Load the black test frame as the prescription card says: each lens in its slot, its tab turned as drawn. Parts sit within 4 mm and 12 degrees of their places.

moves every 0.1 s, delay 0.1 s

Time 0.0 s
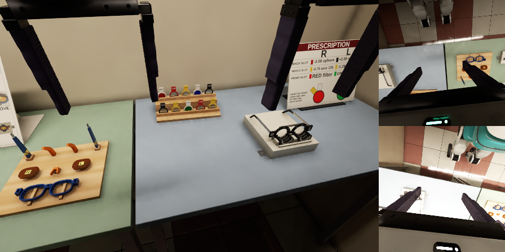C539 R545533315500600500404500472128e605480273 L466536317500600500404500472128e418483261 E484539

hold
B500500498
B499500492
B499500484
B498500475
R501500500 L501500500 B498500467
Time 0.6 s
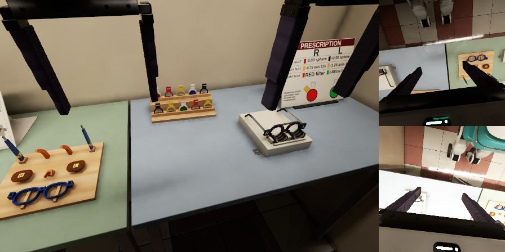C539 R545533315500600500404500472128e604480274 L466536317500600500404500472128e417483260 E484539

B497500460
B497500454
B496500448
B496500441
R501500499 L501500500 B496501436
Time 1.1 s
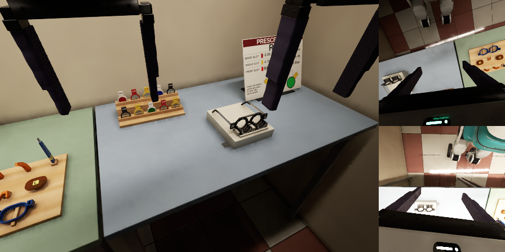C539 R545533315500600500404500472128e603480275 L466536317500600500404500472128e417483259 E484539

B495501431
B495500427
B495500424
B494500422
B494500421
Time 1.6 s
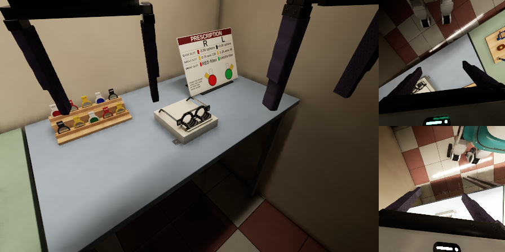C539 R545533315500600500404500472128e603481276 L466536317500600500404500472128e416483259 E484539

B494501420
B494501420
L500500500 B495500421
B495500423
B495501425
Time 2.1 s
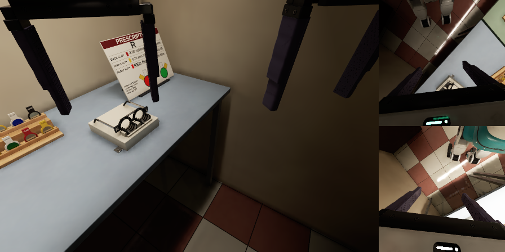C539 R545533315500600500404500472128e603481276 L466536317500600500404500472128e417483259 E484539

B495501428
B495500432
B495500437
B496500443
L499500500 B497500449
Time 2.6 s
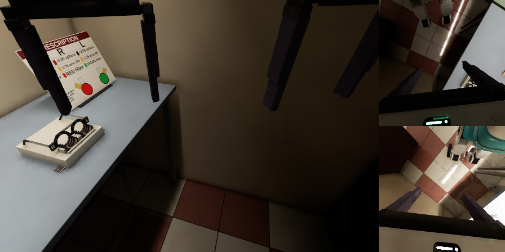C539 R545533315499600500404500472128e603481275 L466536317500600500404500472128e417483259 E484539

B497500456
B497500463
R499500500 B498500470
B499500477
R499500501 L499500500 B499500485
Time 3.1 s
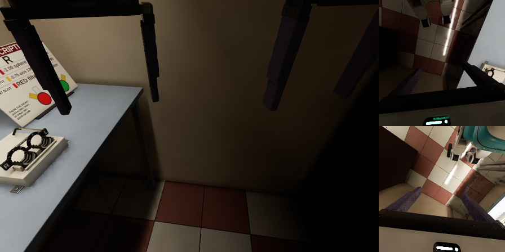C539 R545533315500600500404500472128e604481274 L466536317500600500404500472128e418483261 E484539

R499500501 L498500500
hold
hold
hold
L501500500
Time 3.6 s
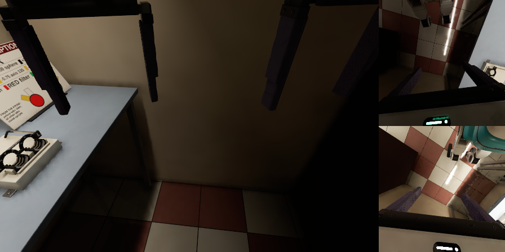C539 R545533315500600500404500472128e605480273 L466536317500600500404500472128e418483261 E484539

hold
hold
hold
E512497
E537492
E570485
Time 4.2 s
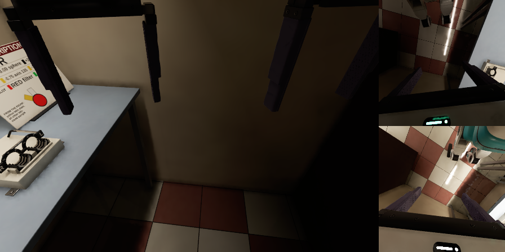C538 R547533314500600500403500474128e606480270 L468536318500600500403500474128e419483263 E485538

E602479
E626474
E638471
E638471
E625473
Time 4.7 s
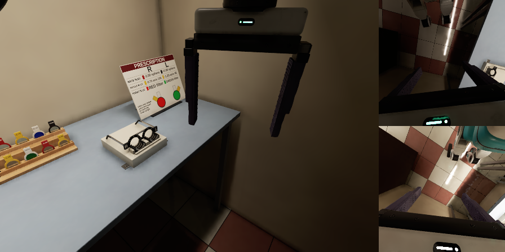C531 R586536270500600500406500534128e609483200 L524539318500600500406500534128e452486301 E520531

E600478
E566486
hold
hold
hold
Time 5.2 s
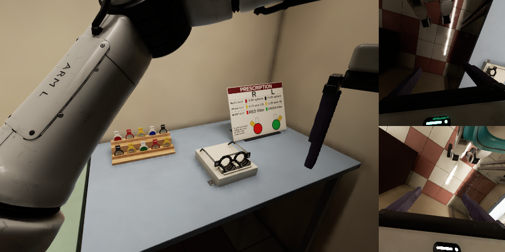C526 R596538228500600500429500571128e587485155 L559541297500600500429500571128e487488313 E545526

hold
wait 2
L499500501500499499460
L495502507499493497460
L490504515498486494460
L484505524498479490500
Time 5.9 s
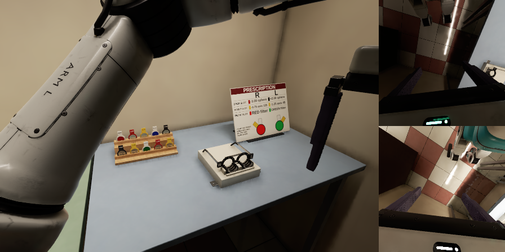C525 R596538227500600500430500571128e586485154 L559541298502600500427502568128e485488315 E546526

L480506530497474487500
L478507532496472486460e444504521
L478507533496471487460
L478506533497471487465
L478507534497471487500
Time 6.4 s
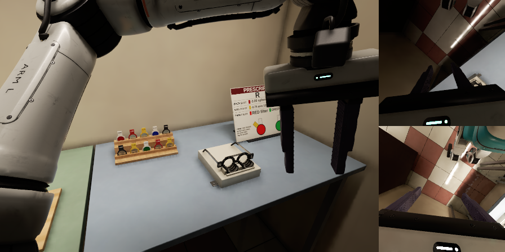C525 R596538227500600500430500571128e586485154 L548545314526597501406525525048e457490326 E546526

L478507534496470486500
L477506535496470486500e452516502
L476506535497471487500e457522502
L476506535497471487500e462531505
L477506535497470487500e466534505
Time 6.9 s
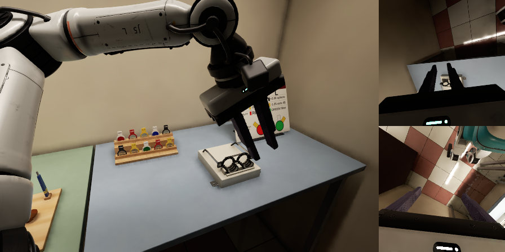C525 R596538227500600500430500571128e586485154 L536549333547587516418550471032e430500330 E546526

L476506536497470487500e470535503
L475506536497470486500e472533499
L474506536496470486500
L474506536496470487500
L473506537497470487500
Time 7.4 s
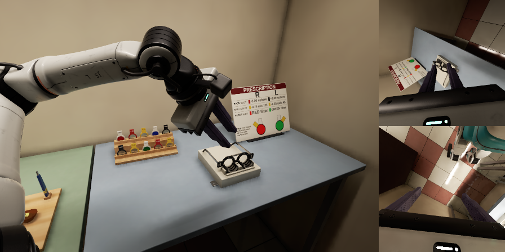C525 R596537227500600500430500571128e586485154 L522552353553575540463563431032e413519330 E546526

L473507536497470487500
L472507535497470486500
L472507536497470486500
L471507536497471487500
L471507535497471487500
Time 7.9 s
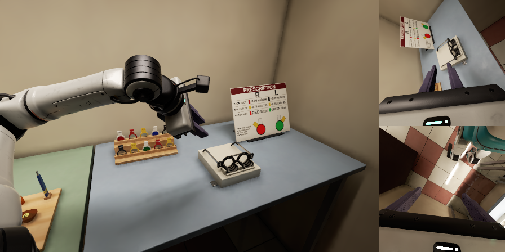C525 R596537227500600500430500571128e586485154 L506555373542565564524560423032e406531328 E546526

L470507534497470486500
L470507534497470486500
L470507533496470486500
L471508533496470486500
L471508532497470486500
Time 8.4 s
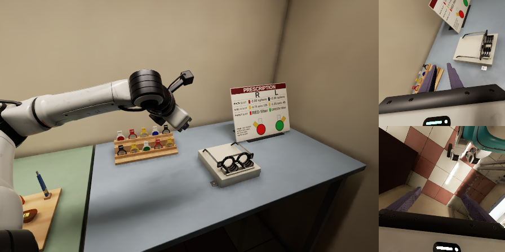C525 R596537227500600500430500571128e586485154 L489559393518562577576541449032e405534328 E546526

L470508531497470487500
L470508531497471487500e511488506
L470509531497471486500e513489507
L471510530497471486500e512494507
L474519527497474488500
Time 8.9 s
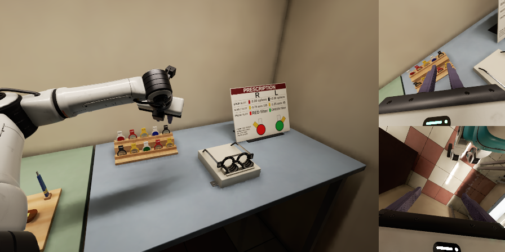C525 R596538227500600500430500571128e586485154 L473564411491566575599515499032e410529331 E546526

L479526522498478490500
L487526513499486494500
L495521505500494497500
L499512501
hold
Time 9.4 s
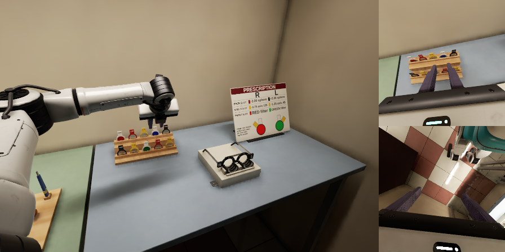C526 R596538227500600500430500571128e586485154 L463576420477571567595500533032e416529334 E546526

hold
hold
L501509503
L500520507
L499530511
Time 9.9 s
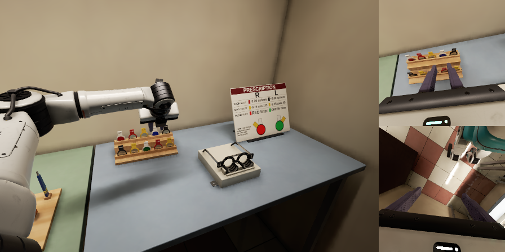C525 R596538227500600500430500571128e586485154 L463580421477571567595500532032e416530335 E546526

L500534512500501500500
L500531510
L500525506
L500520502
L500515500
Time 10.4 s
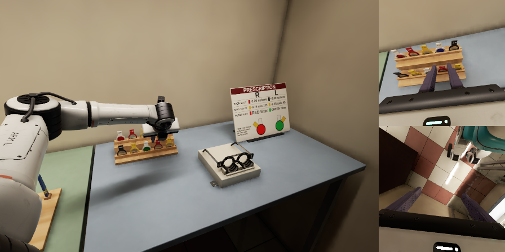C525 R596538227500600500430500571128e586485154 L463596426477571567595500532032e419532337 E546526

L500508500
hold
hold
L500500500500500500468
hold
hold
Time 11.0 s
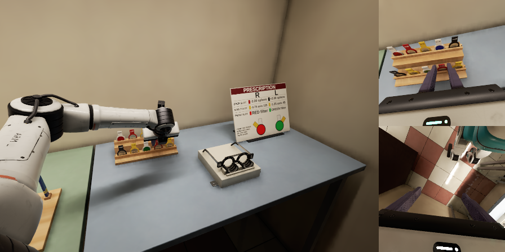C525 R596538227500600500430500571128e586485154 L463599426478571567595500532031e420533337 E546526

hold
L500498499
L500489499
L500477500
L500464500
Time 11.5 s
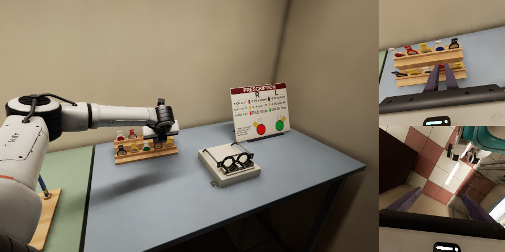C526 R596538227500600500430500571128e586485154 L463596426478571567595500532018e419533337 E546526

L502456500
L507454496
L514457491
L527469485500499501500
L537482480
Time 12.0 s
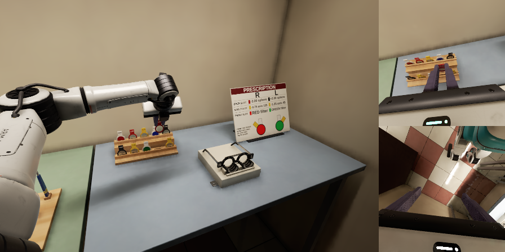C525 R596538227500600500430500571128e586485154 L468573423478571567595500532018e419529336 E546526

L542492477500499500500e528485508
L543498475500498500500
L543499474
L543500475500499500500
L543500475
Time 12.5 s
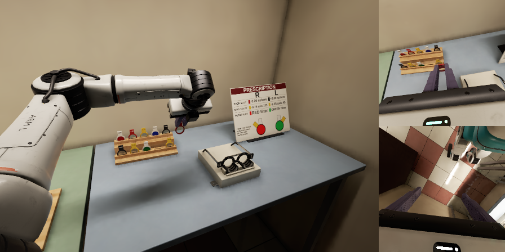C525 R596538227500600500430500571128e586485154 L491569410476570567594500534018e435521340 E546526

L544499475499499500500e538490502
L544499475499499500500e541490500
L543499475500499500500e541493498
L543499475500499499500e541495496
L543500476500499499500e542497494
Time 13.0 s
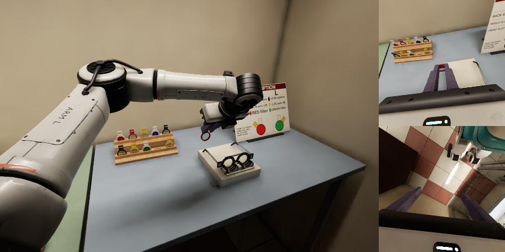C525 R596538227500600500430500571128e586485154 L516569396474571566593500536018e456517341 E546526

L541504477e541499492
L536510479
L524522484500500500500
L513531490
L506530495
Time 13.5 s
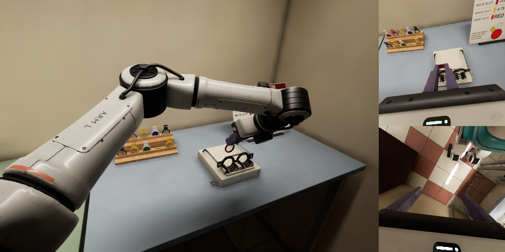C525 R596538227500600500430500571128e586485154 L534576385473571566593500538018e476518338 E546526

L502522498
L500511499
hold
hold
L500501500
L500503501
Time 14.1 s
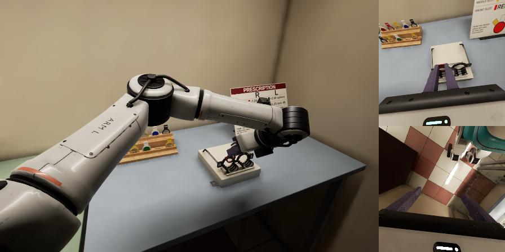C525 R596537227500600500430500571128e586485154 L535584384474571566593500537018e479523338 E546526

L499504502
L499505502500499500500
L499506501
L500506501
L500505501
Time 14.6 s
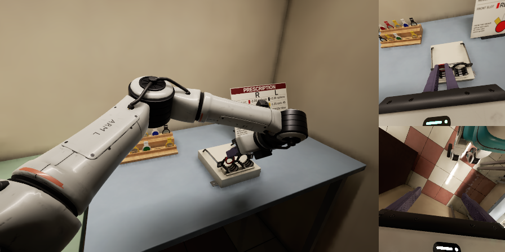C525 R596537227500600500430500571128e586485154 L535586384473571565592500538018e479524338 E546526

L500505501
L500505500
L500505500
L500506500
L500506500
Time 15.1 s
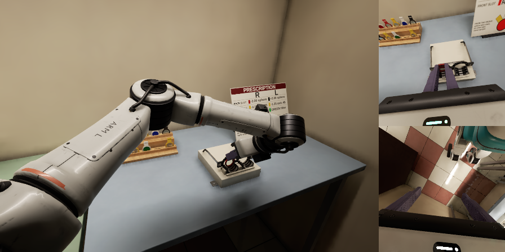C525 R596537227500600500430500571128e586485154 L535589385473571565592500538018e479525339 E546526

L500505500
L500504500500500500510
L500502500500500500506
hold
hold
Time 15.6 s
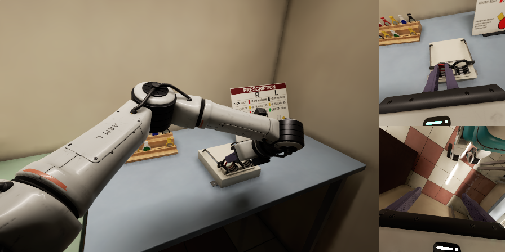C525 R596537227500600500430500571128e586485154 L534591385473571565592500538018e480526339 E546526

hold
hold
hold
hold
L500487500
L499475501
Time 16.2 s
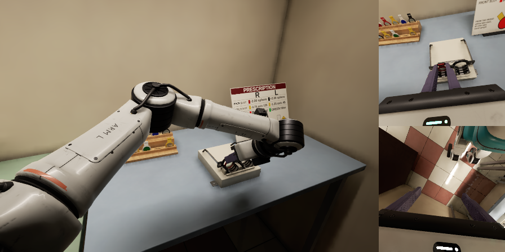C525 R596537227500600500430500571128e586485154 L534591385473571565592500538024e480526339 E546526

L494470505
L487474512500500500508
L476484523500501500500
L467495532
L462500537500501500500e466499507
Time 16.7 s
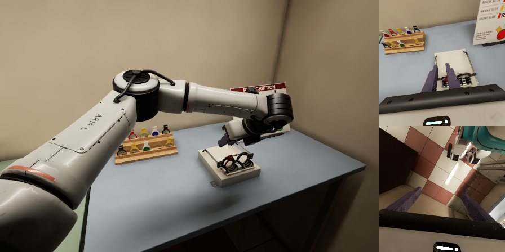C525 R596538227500600500430500571128e586485154 L526579392474571566593500537025e472521340 E546526

L461500538
L461500537500501500500
L461500537
L461500537500501500500
L461500538500502500500
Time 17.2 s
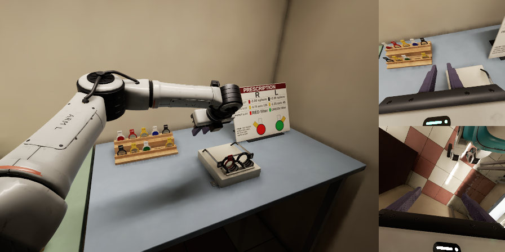C525 R596537227500600500430500571128e586485154 L505579413475571566593500536032e453522343 E546526

L462500537
L462501537501501500500e481503499
L461501537501501500500
L461500537501501500500
L463502536500502500500
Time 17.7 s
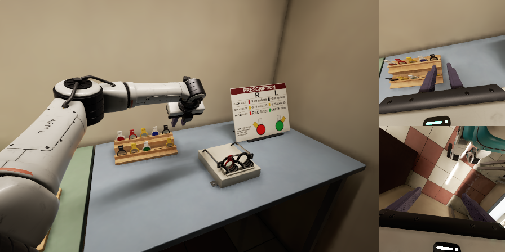C525 R596538227500600500430500571128e586485154 L483579434476571566594500534032e441525342 E546526

L467505533
L477510522
L488514512
L496510505
L500503501501500500500
